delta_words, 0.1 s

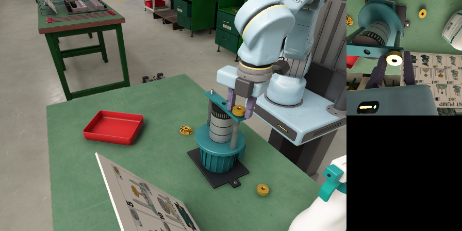R 160 305 437, 1 100 0, 70 0 -71, 36. Camera 1364, -1 58 81, 100 2 0

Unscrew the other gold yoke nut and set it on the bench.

R left 8 down 1 near 4 tipaway 1 cw 28
